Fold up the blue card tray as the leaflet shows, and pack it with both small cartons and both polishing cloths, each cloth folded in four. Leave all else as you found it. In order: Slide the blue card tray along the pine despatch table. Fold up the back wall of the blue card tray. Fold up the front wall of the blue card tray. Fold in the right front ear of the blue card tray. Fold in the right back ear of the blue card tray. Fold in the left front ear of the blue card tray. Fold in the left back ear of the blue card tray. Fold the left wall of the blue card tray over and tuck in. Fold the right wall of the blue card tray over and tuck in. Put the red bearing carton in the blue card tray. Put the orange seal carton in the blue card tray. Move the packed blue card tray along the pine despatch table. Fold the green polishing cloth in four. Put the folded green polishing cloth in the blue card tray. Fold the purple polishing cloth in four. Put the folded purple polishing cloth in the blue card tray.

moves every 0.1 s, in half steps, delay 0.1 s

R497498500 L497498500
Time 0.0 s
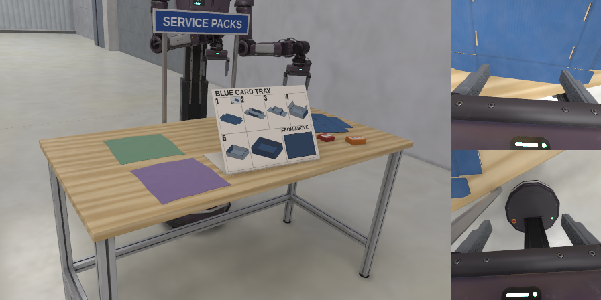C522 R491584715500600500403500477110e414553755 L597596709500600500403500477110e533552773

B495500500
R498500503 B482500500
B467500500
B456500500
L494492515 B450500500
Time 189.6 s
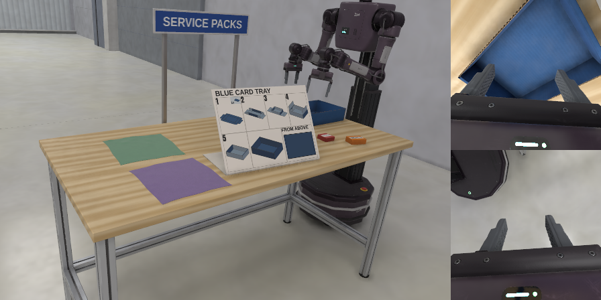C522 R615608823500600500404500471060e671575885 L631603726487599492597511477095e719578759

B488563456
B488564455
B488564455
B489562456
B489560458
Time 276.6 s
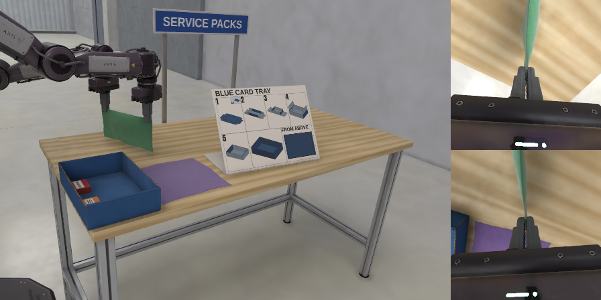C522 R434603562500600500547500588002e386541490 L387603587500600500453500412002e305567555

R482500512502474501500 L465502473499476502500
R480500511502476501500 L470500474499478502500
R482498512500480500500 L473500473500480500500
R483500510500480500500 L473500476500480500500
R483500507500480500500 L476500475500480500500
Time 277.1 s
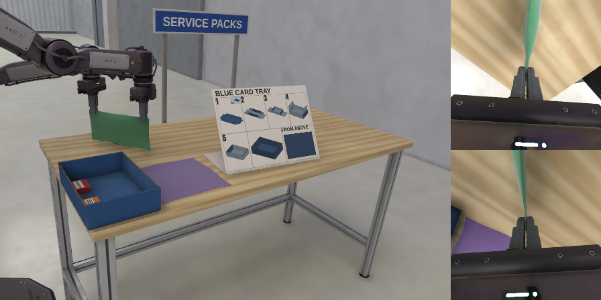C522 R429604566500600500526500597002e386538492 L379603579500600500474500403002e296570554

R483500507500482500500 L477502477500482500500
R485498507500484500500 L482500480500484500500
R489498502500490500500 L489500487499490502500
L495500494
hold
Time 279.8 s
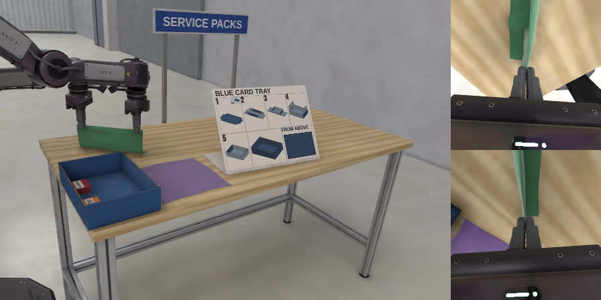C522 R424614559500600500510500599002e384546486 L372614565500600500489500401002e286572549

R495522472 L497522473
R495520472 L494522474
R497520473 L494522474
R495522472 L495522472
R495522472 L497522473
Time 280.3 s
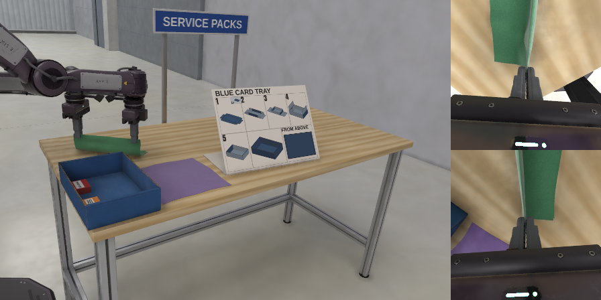C522 R424621551500600500511500599002e382552479 L371622557500600500489500401002e284572545

R495522472 L496522475
R496520475 L496520475
R496520475 L496520475
R496518475 L497518476
R496516478 L496518478
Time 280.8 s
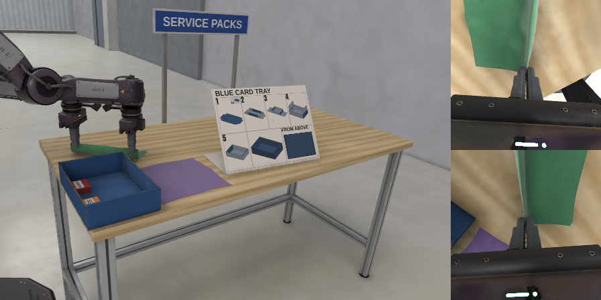C522 R423627545500600500511500599002e382555474 L371627551500600500489500401002e283572542

R496516478 L496516478
R496514478 L496514478
R495510479 L497512480
R497508480 L496508482
R498506486 L496504488
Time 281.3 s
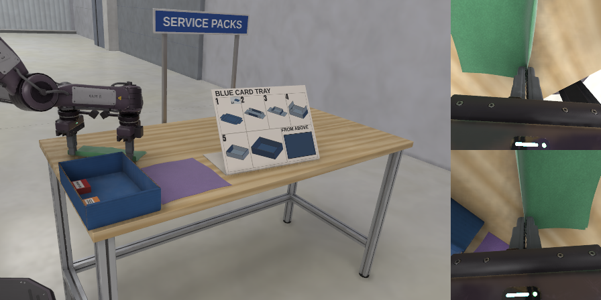C522 R422631539500600500511500599002e381558469 L370632545500600500489500401002e283572540

L499502494
hold
hold
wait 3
R499498502
hold
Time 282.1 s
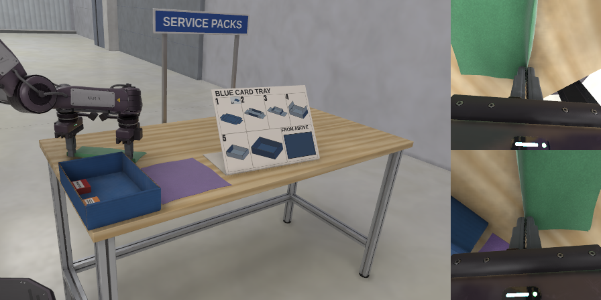C522 R422632537499600500511500599002e380559468 L370633543500600500489500401002e283572539

hold
R497498498500500500514 L497498498500500500515
R496498495500500500526 L496498495500500500526
R497500490 L497500490
R498500486501500498538e493508490 L498500486500500500538
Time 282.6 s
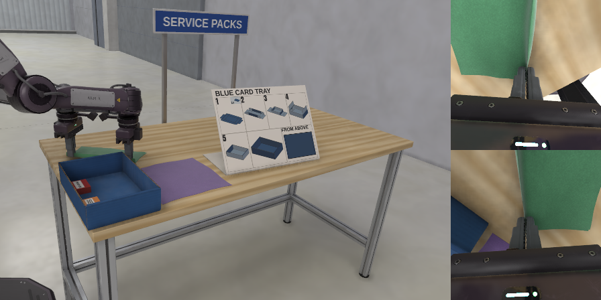C522 R422633537499600500511500599002e380559468 L370633542500600500489500401006e282572539

R497498483 L497498483
R495496479500500500540 L496496482500500500523
R497492480500500500540 L496492482
R497490483500500500532 L497490483
R497484483 L499484484
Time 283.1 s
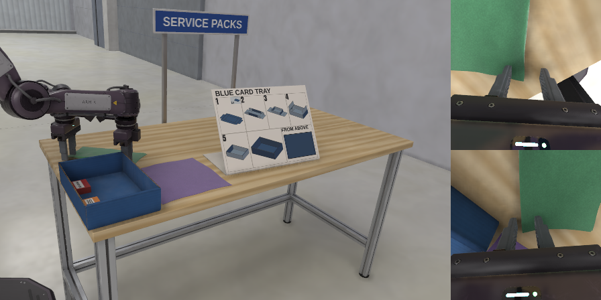C522 R422632533500600501511499599034e378562465 L369632538500600500489500401044e282572540

R496478485 L498478486
R497468490 L497468490
R497464498e479502522 L498464496
R497476500 L497478500
hold
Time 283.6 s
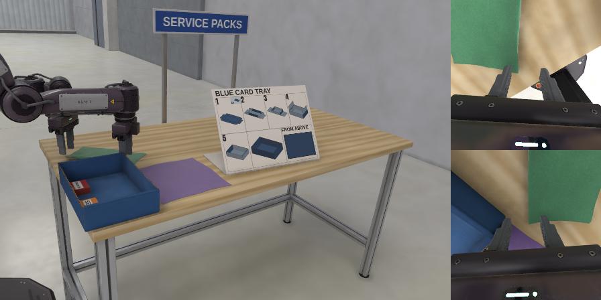C522 R421624530500600500511500599044e372563467 L369624536500600500489500401044e283572544

hold
R498498499
L498498499
hold
Le510500503
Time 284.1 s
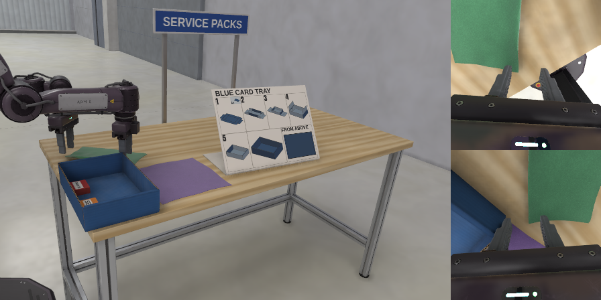C522 R421624530500600500511500599044e372563467 L369624536500600500489500401044e283572544

L499498502
hold
hold
hold
R500494507500504500500 L500494514500502500500
R498490516500506500500 L502492528500506500500
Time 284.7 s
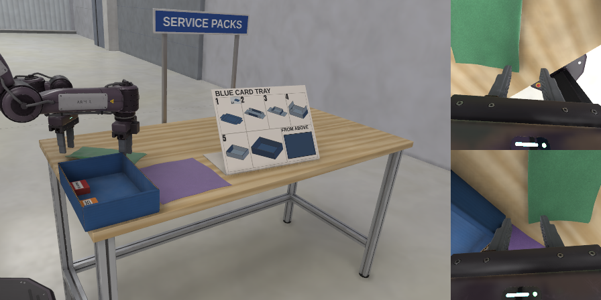C522 R421624530500600500511500599044e373563468 L369624536500600500489500401044e283572545

R499488522500506500500 L502490536500508500500
R499488522500508500500 L502488536500508500500
R499486522500510500500 L502488538500508500500
R499488522500510500500 L503488541500510500500
R498492513500514500500 L503490537501514498500
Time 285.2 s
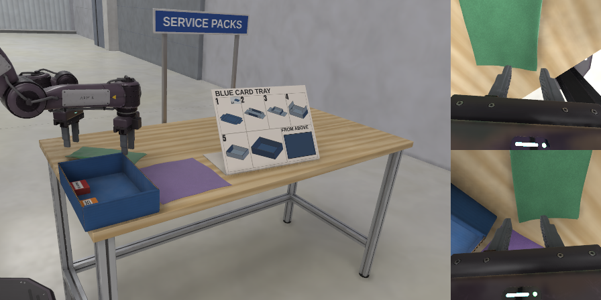C522 R422622536499600500518500598044e373561471 L370622546499600500482500402044e284572546

R495494504500518500500 L506494533501518498500
R491496496500520500500 L504498532500520500500
R489498492500524500500 L507500532500524500500
R485500490502526501500 L508500530500526500500
R484500491502526501500 L508500533500526500500
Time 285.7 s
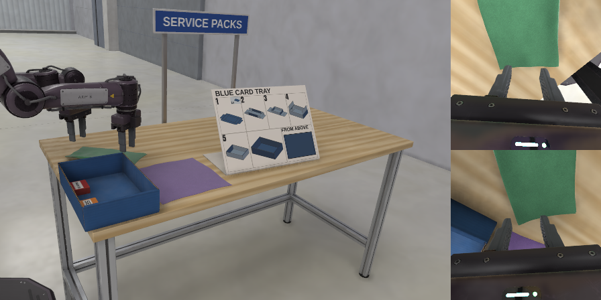C522 R421621537499600500535500594044e371562472 L372621556500600500465500406044e285572545

R484500491500526500500 L510502531501526498500
R486500492500526500500 L511500530501526498500
R483500493502526501500 L512500531500526500500
R480500493502526501500 L514500532500526500500
R479500495499528502500 L515500530501528498500
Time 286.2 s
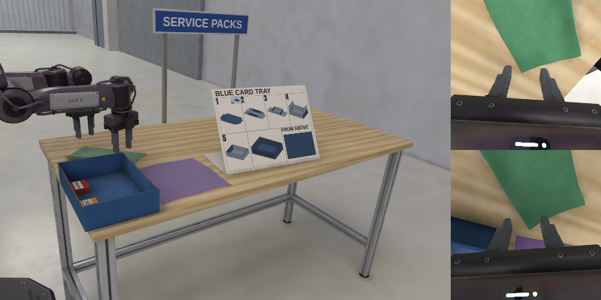C522 R416621535498600502560500580044e363566469 L376621566500600500440499420044e290572544

R478500497499528502500 L514500529501528498500
R480500498502528501500 L515500528500528500500
R478502497502528501500 L517500527500528500500
R476502495502528501500 L520502519500528500500
R476502495503528502500 L524502512501528498500
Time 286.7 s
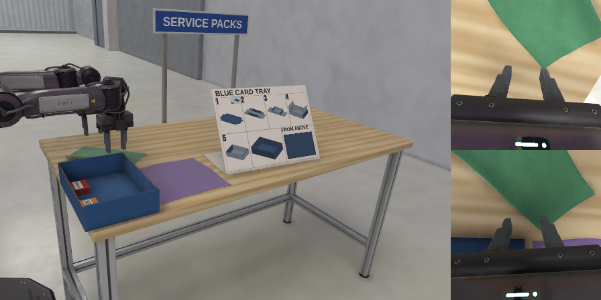C522 R410622535497600503580500560044e357568467 L381622574500600500420500440044e297571545

R477502494506528502500 L525502506501528498500
R479502492506528502500 L527500500500528500500
R480504493507528505500 L525502496500528500500
R481504496508526503500 L523504495501526498500
R481504496506526502500 L525504493501526498500
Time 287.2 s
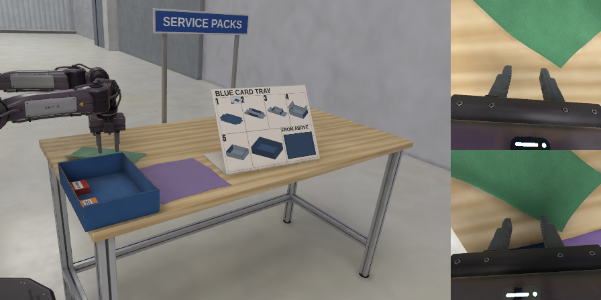C522 R405623534496600508592500539044e351570463 L388623575500600500408500461044e302569546

R481504496506526502500 L523502492500526500500
R481504499506524502500 L521502491500524500500
R483504500506524502500 L521502491500524500500
R484502501507526500500 L520502489500526500500
R486502502507524500500 L518502488501524498500
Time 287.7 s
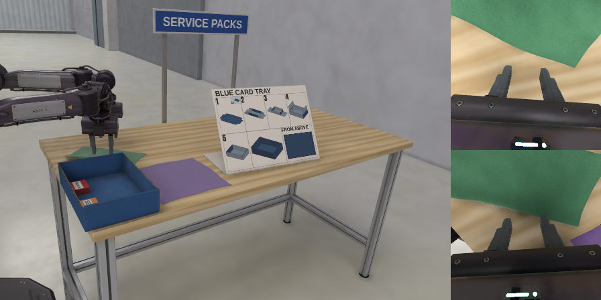C522 R400624533497599515599500515044e346571458 L395624573499600500401499485044e308567547

R486502502506522499500 L516502487501522498500
R488502504506522499500 L515502489500522500500
R488504504504520501500 L514502488500520500500
R491506506504518501500 L511504488500518500500
R494510513506512499500 L506510485498512499500
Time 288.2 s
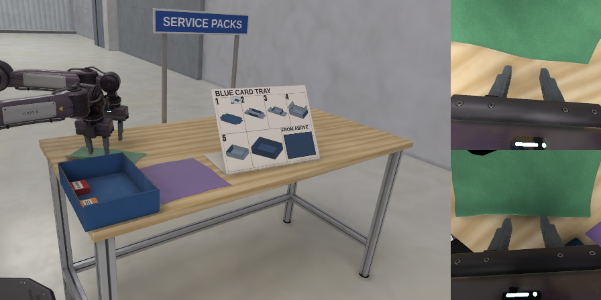C522 R397625534501598520600500493044e344572452 L400625570500600500400500507044e312566547

R497516518503508500500 L501516478498508499500
R501518520 L497518476
R501518520 L496518478
R499512512 L496512485
hold
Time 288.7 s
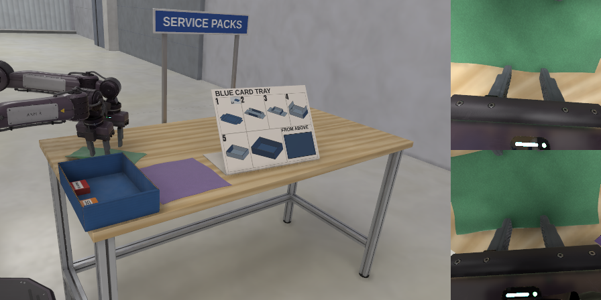C522 R397630539503597522599500486044e348572452 L401630564500600500401500514044e312566546

hold
R498498499
hold
R499502502 L500504500
R499508502 L500508500
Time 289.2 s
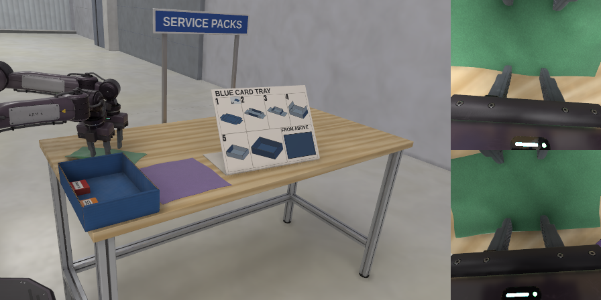C522 R397630540503597522599500486044e348572452 L400630564500600500401500514044e312566546

R499510502 L497510500
R499510502 L497512500
R498510503 L497512500
R498508503 L500508500
R500504500
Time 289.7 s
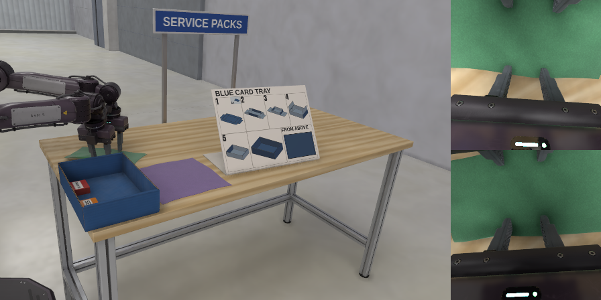C522 R397633541503597522599500486044e349572452 L400634564500600500401500514044e312566546

hold
hold
R498502499500500500493 L498504499500500500493
hold
hold
L497502500500500500504
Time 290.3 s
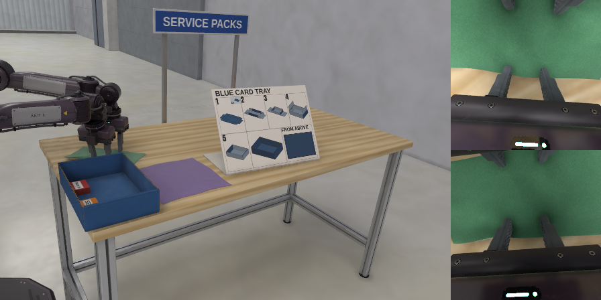C522 R397633541503597523599500486043e350572453 L401634564500600500401500514044e313565546

hold
L496504499501500498503
R500502497500500500497 L496504499501500498497
hold
hold
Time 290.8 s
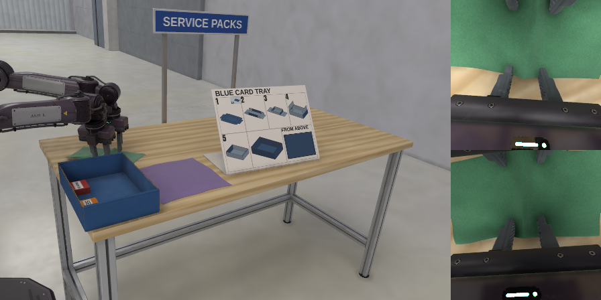C522 R397633541503597523599500486035e350572452 L401634564501600500401501514040e312566546

hold
hold
L498504499
R498502499498500499494 L498504499500500500495
hold
hold
